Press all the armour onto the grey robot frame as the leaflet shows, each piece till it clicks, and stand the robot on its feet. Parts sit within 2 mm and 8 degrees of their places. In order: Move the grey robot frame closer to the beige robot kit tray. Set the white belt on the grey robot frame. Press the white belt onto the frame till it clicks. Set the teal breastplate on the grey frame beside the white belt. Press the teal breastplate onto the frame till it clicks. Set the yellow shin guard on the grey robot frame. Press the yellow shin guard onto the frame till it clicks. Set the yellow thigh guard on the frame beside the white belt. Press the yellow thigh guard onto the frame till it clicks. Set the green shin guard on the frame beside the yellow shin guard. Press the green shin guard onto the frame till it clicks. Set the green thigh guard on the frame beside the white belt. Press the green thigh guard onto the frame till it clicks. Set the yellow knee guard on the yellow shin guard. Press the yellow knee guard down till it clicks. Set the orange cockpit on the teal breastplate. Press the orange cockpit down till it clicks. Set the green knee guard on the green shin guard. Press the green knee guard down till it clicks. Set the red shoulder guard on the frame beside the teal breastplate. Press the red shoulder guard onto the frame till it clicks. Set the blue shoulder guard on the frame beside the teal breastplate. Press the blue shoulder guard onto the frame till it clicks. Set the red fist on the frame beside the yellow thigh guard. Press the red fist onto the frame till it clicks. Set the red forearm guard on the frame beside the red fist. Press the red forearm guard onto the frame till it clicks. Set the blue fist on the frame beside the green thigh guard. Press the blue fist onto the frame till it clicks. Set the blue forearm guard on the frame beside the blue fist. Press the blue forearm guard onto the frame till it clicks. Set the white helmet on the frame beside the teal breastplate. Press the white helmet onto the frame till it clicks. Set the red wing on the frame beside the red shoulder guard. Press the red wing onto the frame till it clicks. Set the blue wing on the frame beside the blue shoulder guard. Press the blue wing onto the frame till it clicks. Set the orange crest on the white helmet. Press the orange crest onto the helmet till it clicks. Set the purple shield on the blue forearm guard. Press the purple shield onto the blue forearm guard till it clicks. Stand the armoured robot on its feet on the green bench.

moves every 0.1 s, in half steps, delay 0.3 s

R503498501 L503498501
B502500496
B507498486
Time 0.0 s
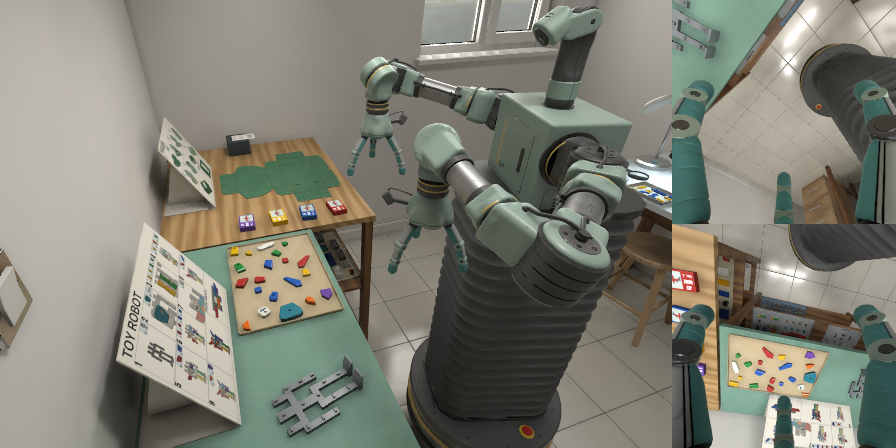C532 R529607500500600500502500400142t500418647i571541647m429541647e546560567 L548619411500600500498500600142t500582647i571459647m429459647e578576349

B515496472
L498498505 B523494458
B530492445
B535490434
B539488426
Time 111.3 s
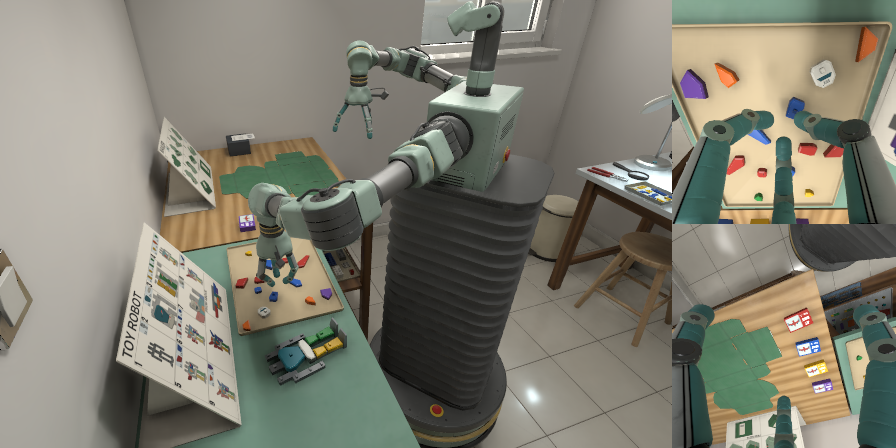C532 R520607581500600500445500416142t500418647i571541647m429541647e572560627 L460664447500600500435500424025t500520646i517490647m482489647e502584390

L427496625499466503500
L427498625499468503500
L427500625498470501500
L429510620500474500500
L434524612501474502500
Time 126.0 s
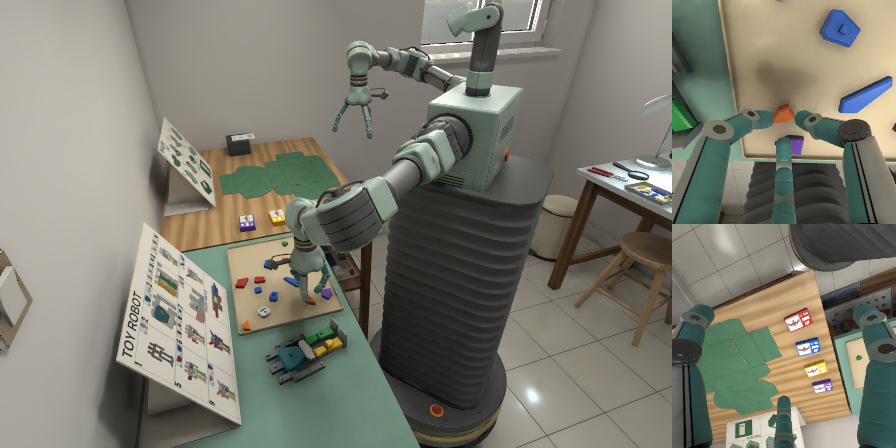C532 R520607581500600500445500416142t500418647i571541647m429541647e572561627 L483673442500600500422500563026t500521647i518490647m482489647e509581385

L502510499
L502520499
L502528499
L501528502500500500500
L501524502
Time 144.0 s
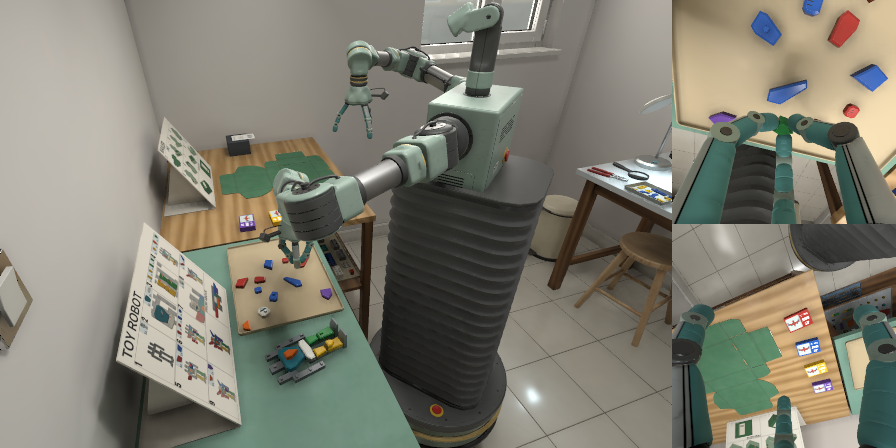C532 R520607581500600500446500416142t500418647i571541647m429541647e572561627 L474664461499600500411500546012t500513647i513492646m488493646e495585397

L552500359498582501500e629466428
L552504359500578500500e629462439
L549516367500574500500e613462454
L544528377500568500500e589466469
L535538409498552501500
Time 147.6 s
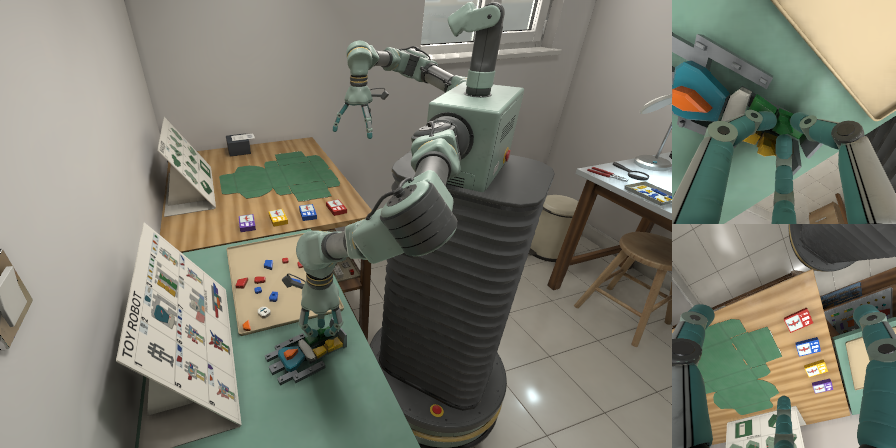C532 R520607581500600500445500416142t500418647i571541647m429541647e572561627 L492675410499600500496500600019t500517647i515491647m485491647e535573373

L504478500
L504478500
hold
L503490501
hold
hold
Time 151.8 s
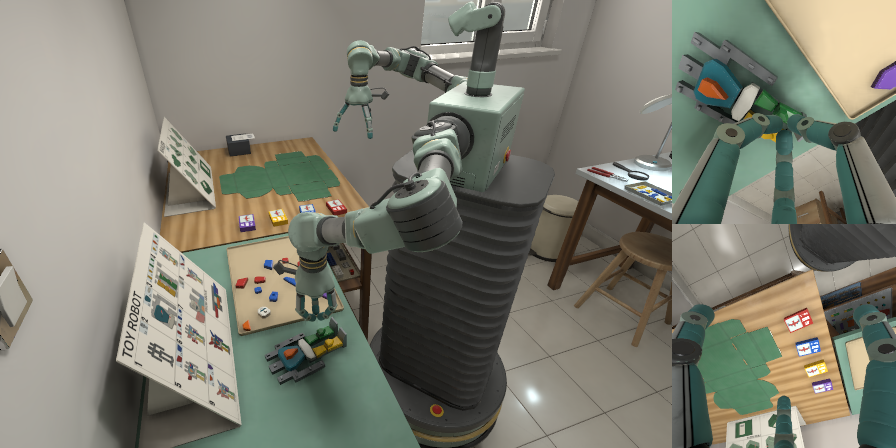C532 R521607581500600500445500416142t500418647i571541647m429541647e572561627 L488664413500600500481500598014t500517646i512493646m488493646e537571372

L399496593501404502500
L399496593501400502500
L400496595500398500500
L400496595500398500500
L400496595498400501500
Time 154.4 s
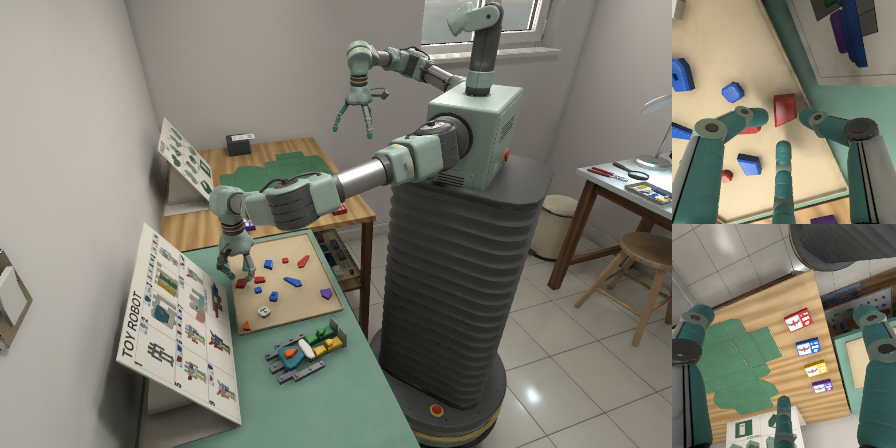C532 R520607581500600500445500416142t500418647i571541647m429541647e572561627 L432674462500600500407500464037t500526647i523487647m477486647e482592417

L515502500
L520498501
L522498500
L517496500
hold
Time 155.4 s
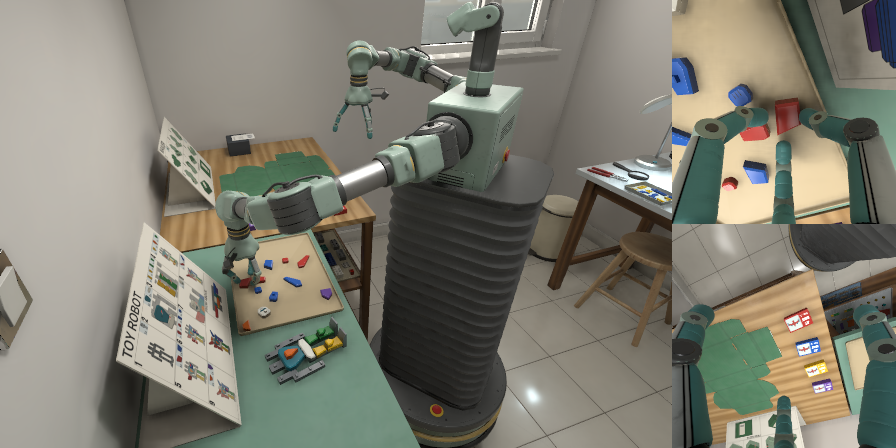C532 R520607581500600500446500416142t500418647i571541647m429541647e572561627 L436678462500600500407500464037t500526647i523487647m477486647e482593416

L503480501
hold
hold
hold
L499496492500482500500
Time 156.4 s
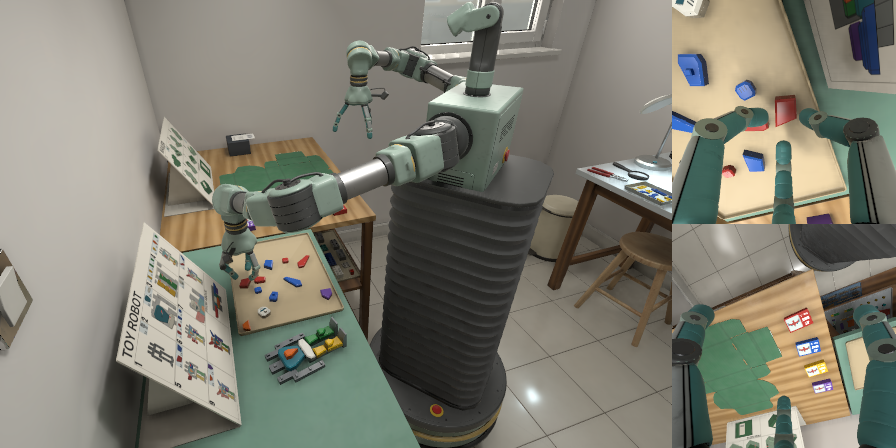C532 R520607581500600500445500416142t500418647i571541647m429541647e572561627 L435673461500600500410500456037t500526647i523487647m477486647e483591414

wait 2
L503508501
L503520501
L504528500
L503528501
L502524499
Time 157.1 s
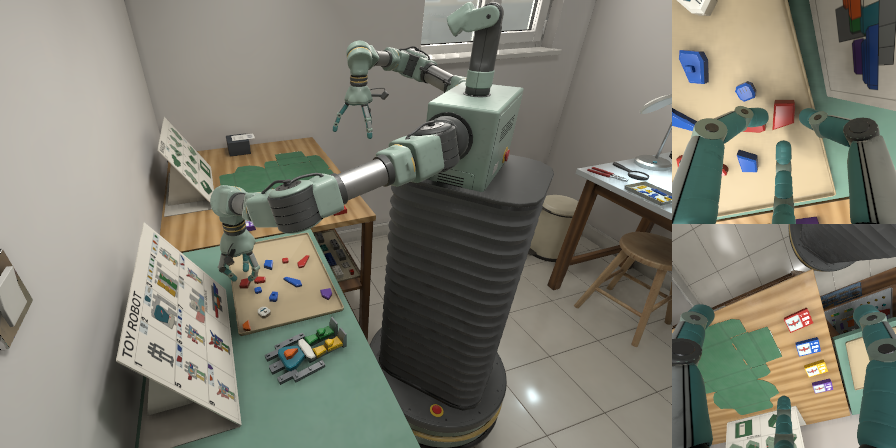C532 R520607581500600500446500416142t500418647i571541647m429541647e572561627 L434673460500600500413500450037t500526647i523487647m477486647e483591414

L502518499501500502500
hold
L504504500
hold
hold
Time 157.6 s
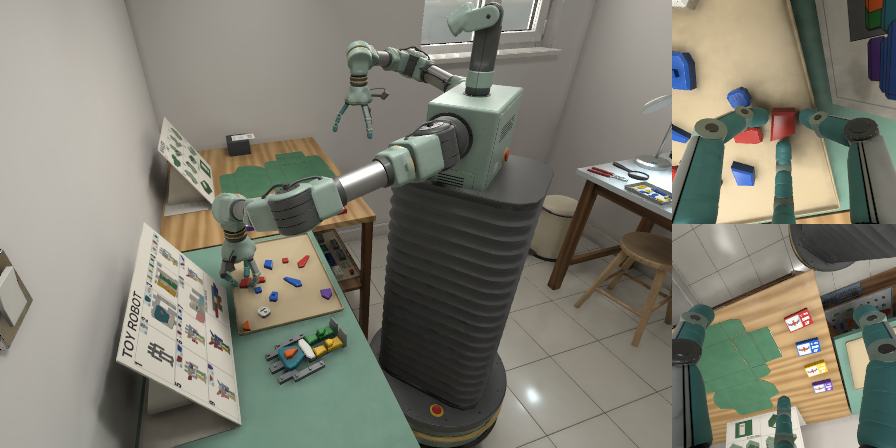C532 R520607581500600500445500416142t500418647i571541647m429541647e572561627 L434679460500600500413500450037t500526647i523487647m477486647e483594415

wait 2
Lt500495500i496503500m505503500
hold
Lt500495500i495502500
Lt500495500i495502500m506503499
Lt500499500i499500500m505503500
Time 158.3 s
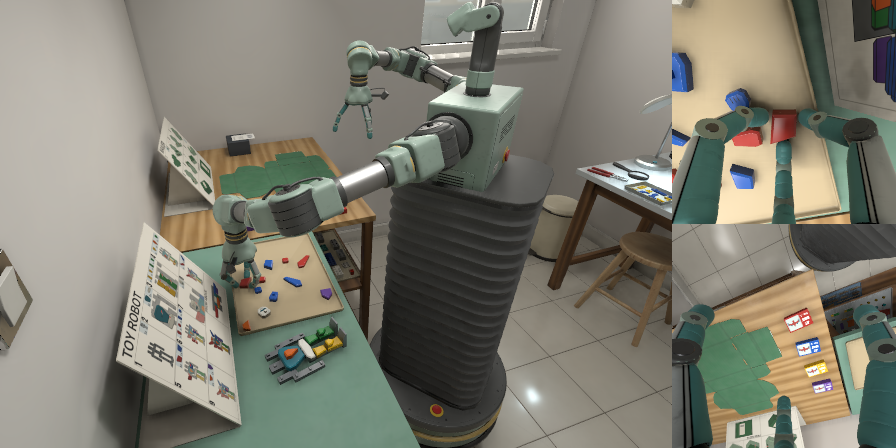C532 R520607581500600500445500416142t500418647i571541647m429541647e572561627 L434679460500600500413500450034t500524647i522488647m478487647e483594415

Lt500499499i498501499m502501499
Lt500496498i494504497m505503497
Lt500495498m506504497
L502496499
L503492501m505503498
L503482501i495504498m504502498
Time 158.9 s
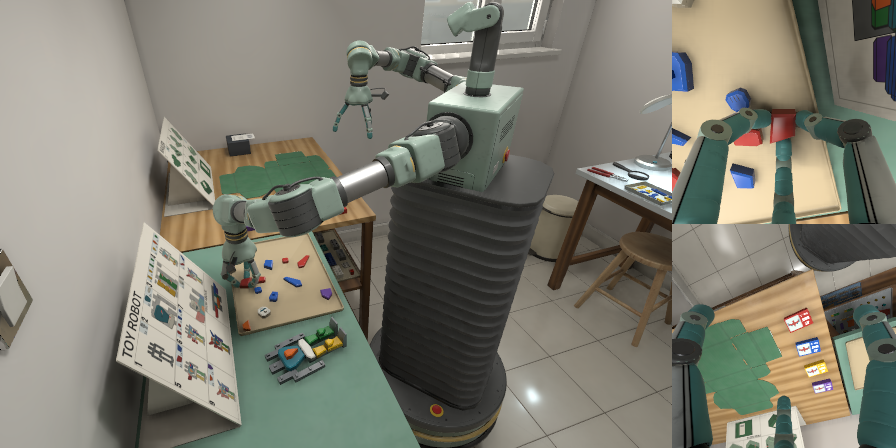C532 R520607581500600500445500416142t500418647i571541647m429541647e572561627 L434679460500600500413500450027t500521647i519489647m482489647e483594415

L503472501t500497499m503502499
L503470501
Li496503498
L503486501
hold
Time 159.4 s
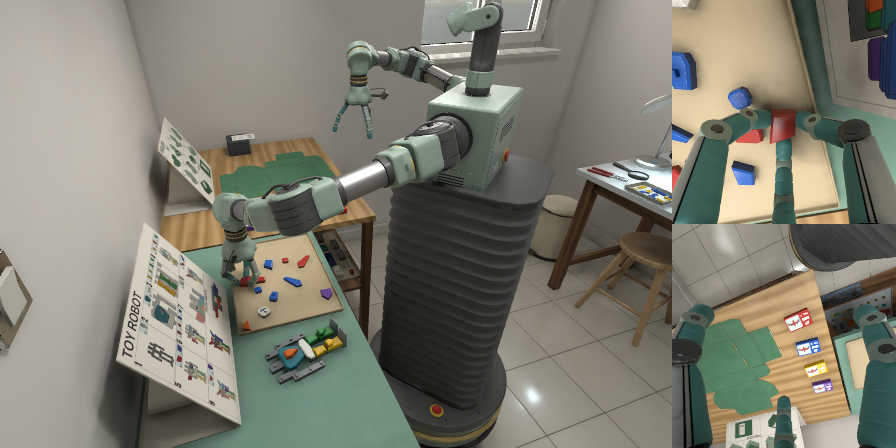C532 R520607581500600500446500416142t500418647i571541647m429541647e572561627 L434677460500600500413500450026t500521647i519489646m482490646e483593415

hold
hold
L505480496500504500500
L509464490500512500500
L518446474500530500500
L530440456500548500500
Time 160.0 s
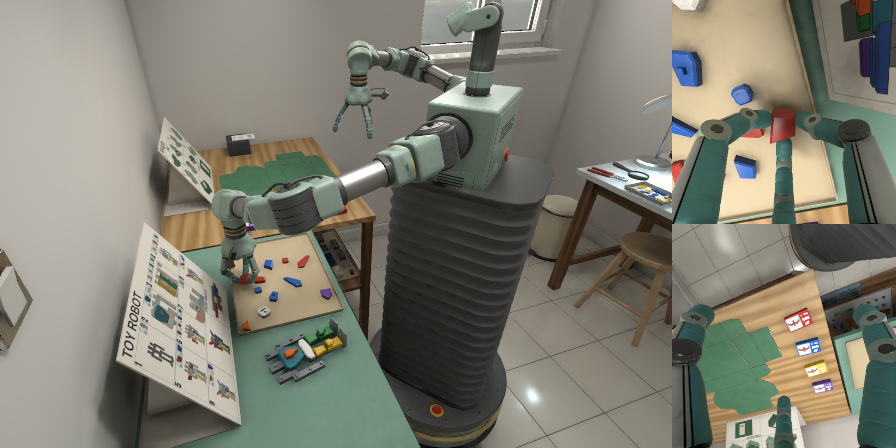C532 R520607581500600500445500416142t500418647i571541647m429541647e572561627 L434676460500600500413500450026t500521647i519489646m482490647e483592414

L541446435500562500500
L550458418500570500500
L556472407500576500500
L558482402500580500500
L560490401500586500500t500496498i496504498m505501498
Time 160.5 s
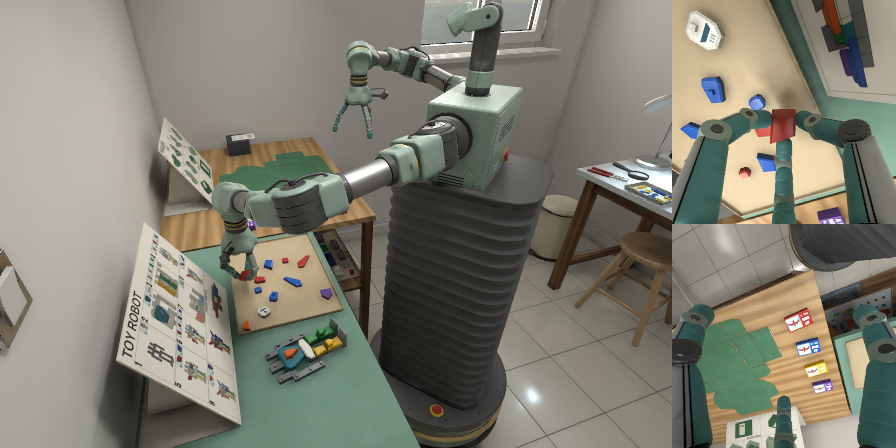C532 R520607581500600500446500416142t500418647i571541647m429541647e572561627 L437667455500600500405500469026t500521647i519489646m482490647e487588407

L560494401500590500500t500495498i495505498m505502498
L560496401500594500500
L560496401500596500500
L560496401499600498500i494504498
L560496401499600498500e573482450
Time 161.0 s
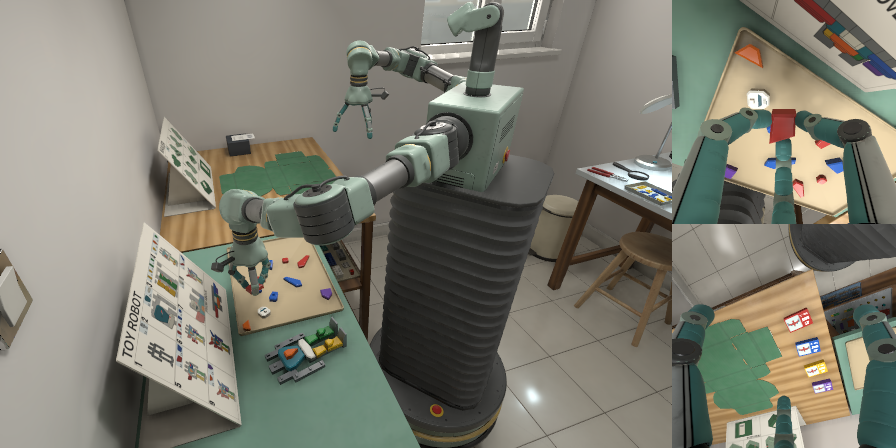C532 R520607581500600500446500416142t500418647i571541647m429541647e572561627 L448664436499600500403499523026t500521646i519489646m483489646e500583392

L559496399499600498500e574484452
L559498399500600500500e575486456
L560496401502598499500
L560498401502596499500
L560500401500590500500
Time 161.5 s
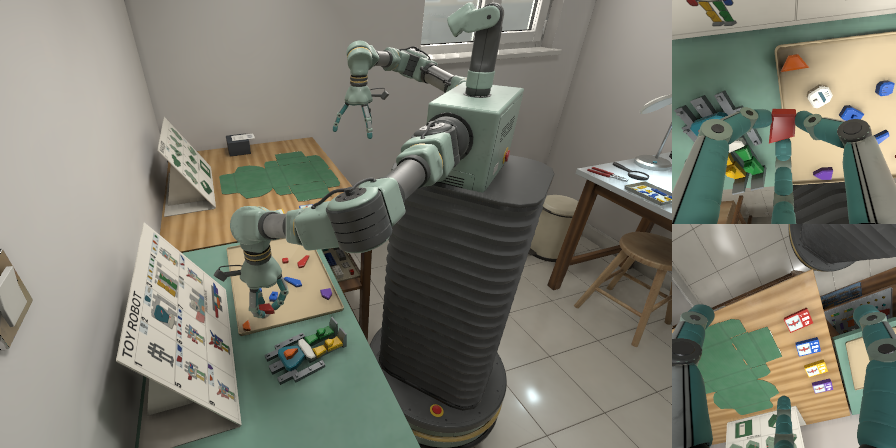C532 R520607581500600500445500416142t500418647i571541647m429541647e573561627 L459664417500600500437500578026t500521646i520489647m483489646e515579381

L559504399500586500500
L558512402500582500500e557484480
L556520407500578500500
L549534421500574500500
L538544438500568500500
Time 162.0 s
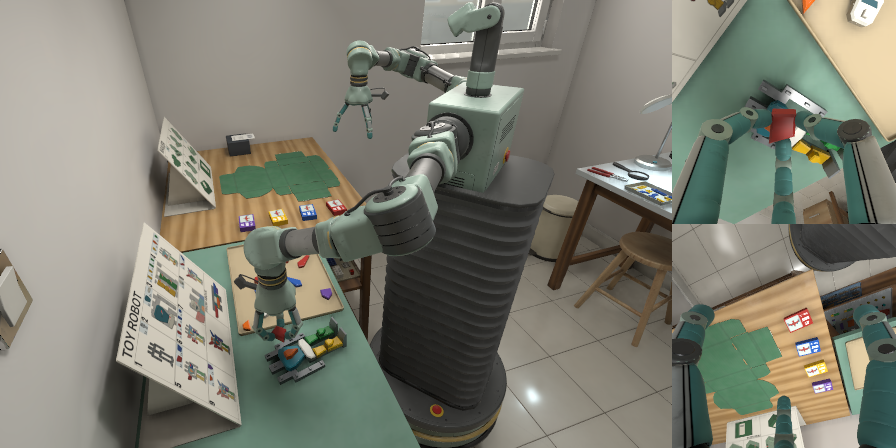C532 R520607581500600500446500416142t500418647i571541647m429541647e572561627 L471664397501600501495499600026t500521646i520489647m483489646e530574374

L525548460500550500500
L515542477
L509526490i493504497m503503498
hold
hold
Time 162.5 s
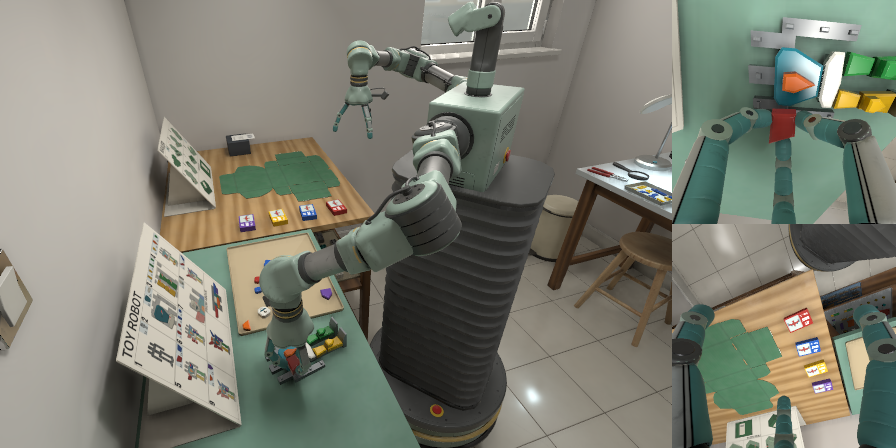C532 R520607581500600500445500416142t500418647i571541647m429541647e572561627 L479671382501600501542499591026t500521646i520489647m483489646e537573372

hold
L503502501500500504500
L503504501500498506500
L503506501
L504506500501498504500
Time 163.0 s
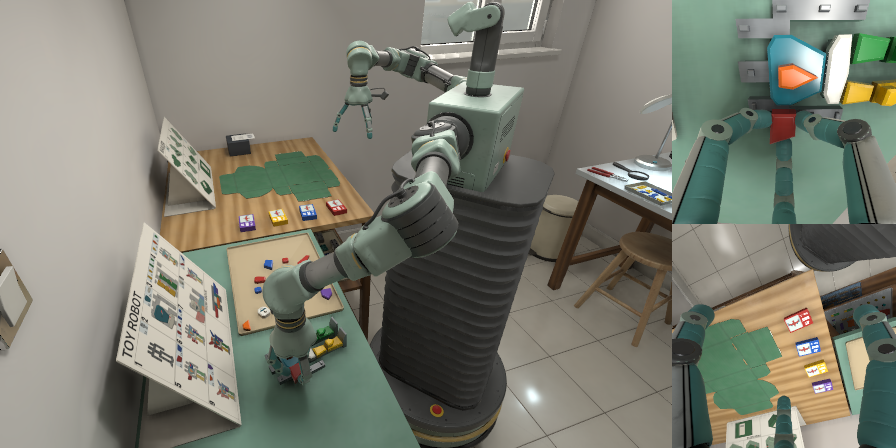C532 R520607581500600500446500416142t500418647i571541647m429541647e572561627 L480675381501600500547499588026t500521646i519489647m482490646e536573372

L503506501
L503506501
hold
hold
hold
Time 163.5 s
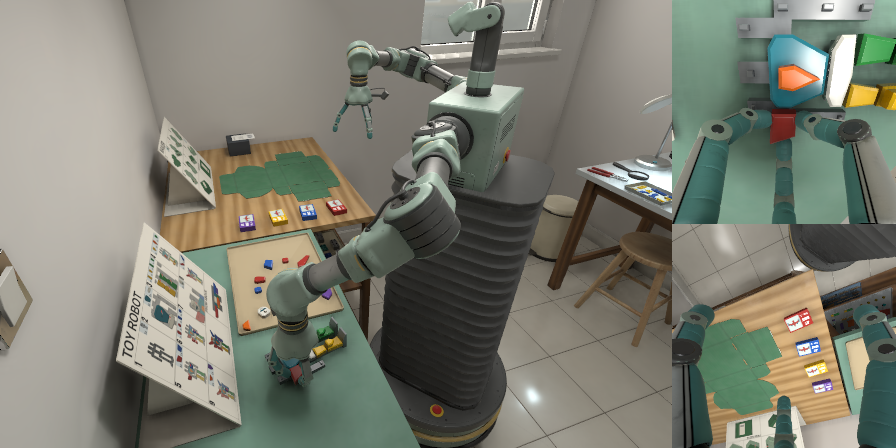C532 R520607581500600500445500416142t500418647i571541647m429541647e572561627 L480677381499600501546500589026t500521646i519489647m482490646e536574372

hold
Lt500498499i497503498m502501499
Lt500501500i499500500m501500500
Lt500502500i501499500m499499500
Lt500502500i502499500m498499500
hold
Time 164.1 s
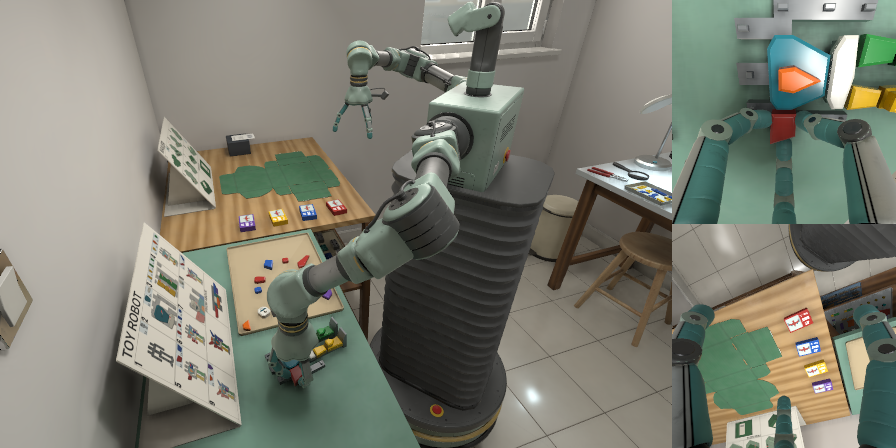C532 R520607581500600500446500416142t500418647i571541647m429541647e572561627 L480677381499600501546500589026t500521646i519489647m482490646e536574372

Lt500501500
L502494499m499499500
L502488499t500501500m499499500
L502480499m499499500
L503472501e514496497
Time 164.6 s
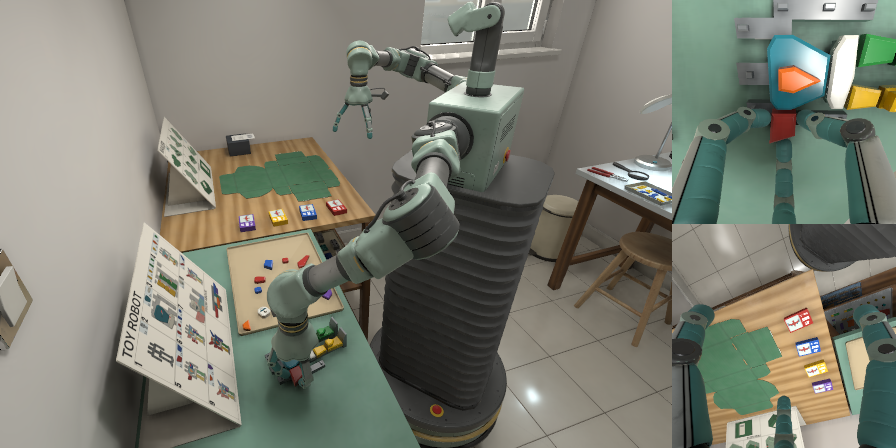C532 R520607581500600500446500416142t500418647i571541647m429541647e572561627 L480677381499600501546500589031t500523646i521488647m480489646e536574372

L503472501m499500500
hold
hold
hold
hold
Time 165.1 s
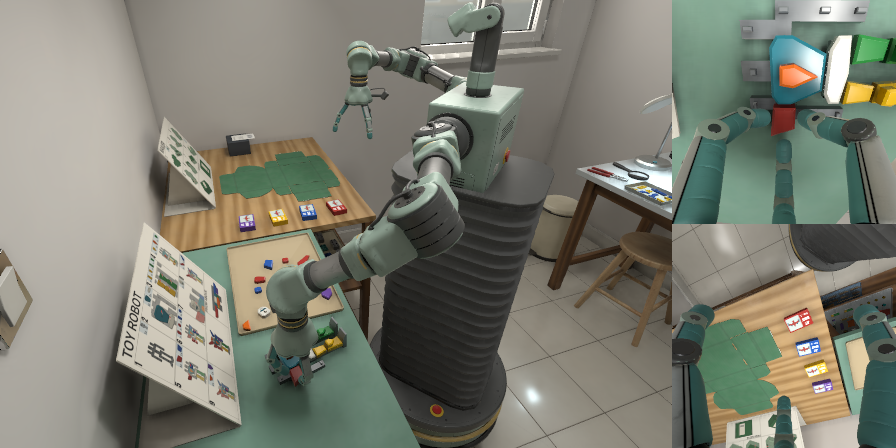C532 R520607581500600500446500416142t500418647i571541647m429541647e572561627 L480674381498600501546500589032t500524646i521488647m479488646e538573372

Lt500496500i496502500m503502500
Lt500495500m504502500
Li496502500
L501498502t500495500i496503500m504502500
Lt500495500i496503500m504502500
L499498503499500498500t500495500i496503500m504502500
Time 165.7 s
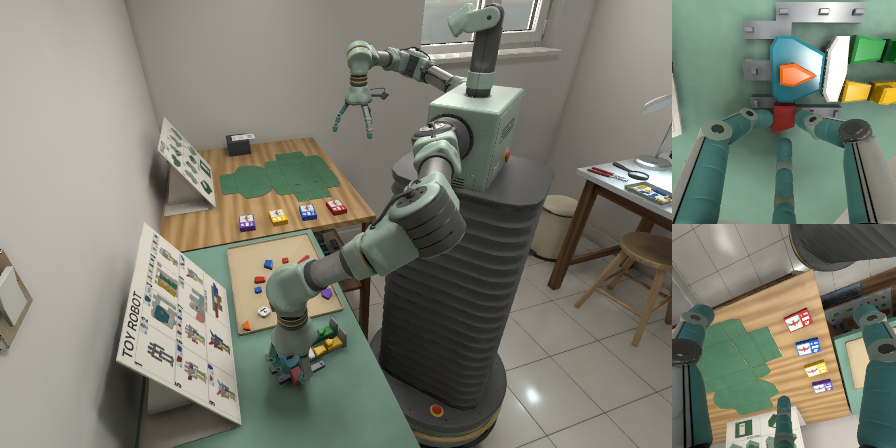C532 R520607581500600500446500416142t500418647i571541647m429541647e572561627 L480673381499600501546500589026t500521646i518489647m481489646e538573372

Lt500495500i495502500m504502500
Lt500495500i495502500m504502500
L501496504t500495500i495502500m504502500
L501496504t500495500i495503500m504502500
L500498504t500495500i495503500m504503500
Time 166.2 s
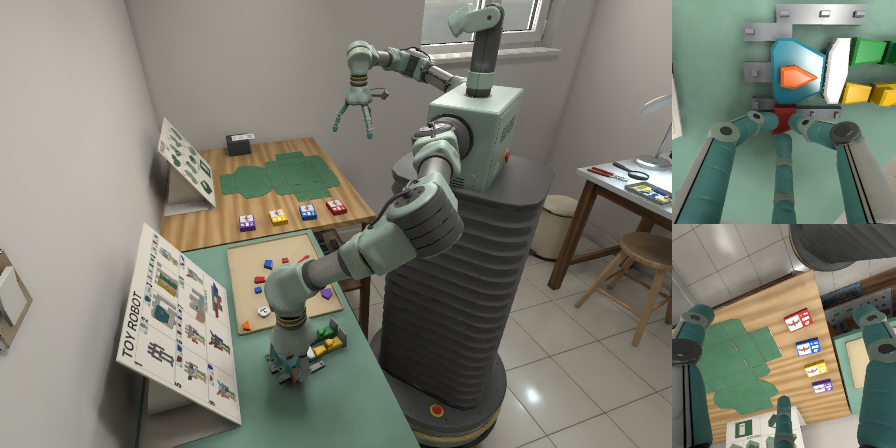C532 R520607581500600500446500416142t500418647i571541647m429541647e572561627 L480674381499600501546500589015t500514646i514493647m486492646e538573372

L499498503497500499500t500495500i495503500m504503500
L501502502t500496500i495503500m504503500
L501508502m505503500
L503514501t500497499i496503498m503501499
L503518501t500494497i493505495m506503496
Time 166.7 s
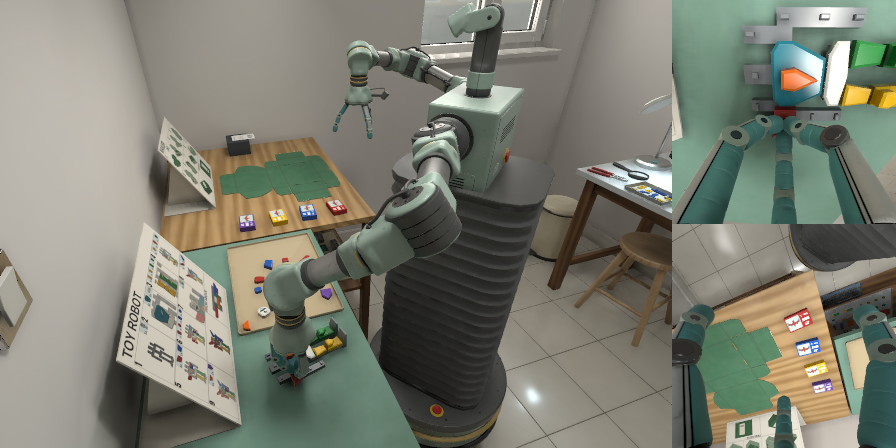C532 R520607581500600500446500416142t500418647i571541647m429541647e572561627 L479674382500600500546500589001t500507647i507495648m491495647e537574372

L504524500t500489495i488507493m511506493
L504526499t500479487i475515480m524514481
L504526499t500471479i466522467m534520468
L506524498t500471478i465522465m534520467
L507514497t500472479i466522467m534520468
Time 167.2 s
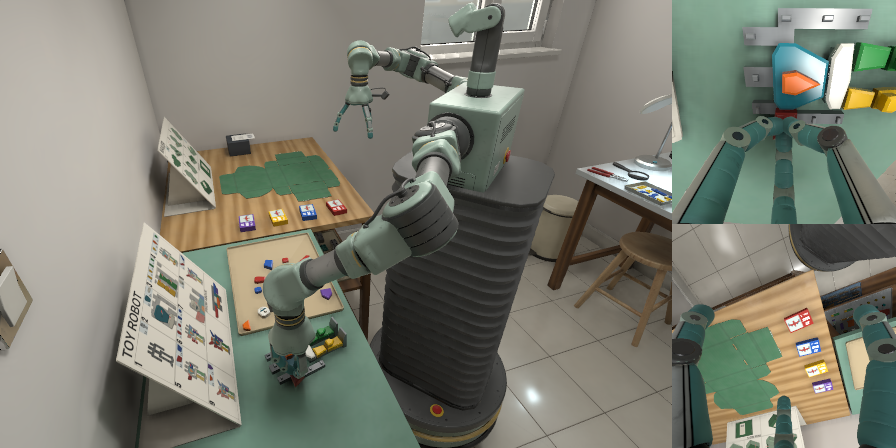C532 R521607582500600500446500416142t500418647i571541647m429541647e572561627 L479675382499600500546501589000t500506647i505495647m493496647e535574372

L507504497
L507490497
L507474497
L506454498
L504440500e526484494
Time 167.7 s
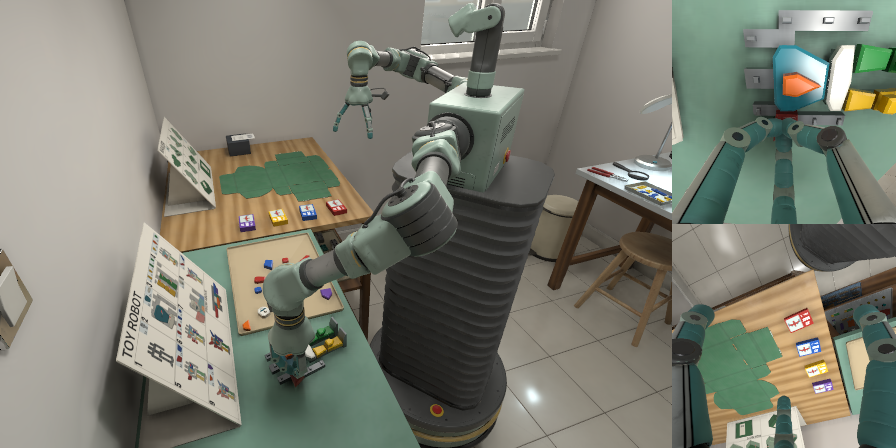C532 R521607582500600500445500416142t500418647i571541647m429541647e572561627 L479675382499600500546501589000t500504646i504495646m494496646e535574373

L505448502i466522466
hold
hold
hold
Lt500475482i469520470m531518472
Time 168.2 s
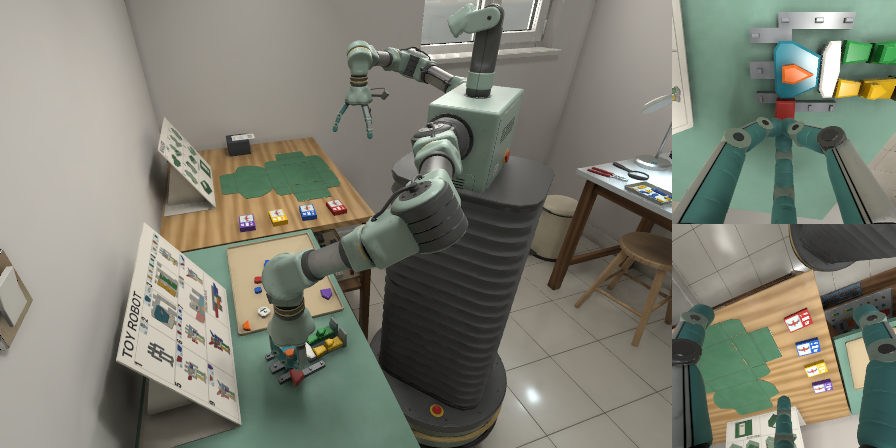C532 R521607581500600500446500416142t500418647i571541647m429541647e573561627 L480667382500600499546500589000t500504646i504495646m494496646e539571372

Lt500481487i475516479m525514480
L499492513500502500500t500485489i479514482m521511483
L492484535500506500500t500500495i494504492m506503493
L482480569500510500500t500518499i513493499m488492499
L470482604500516500500t500523500i520488501m482488501
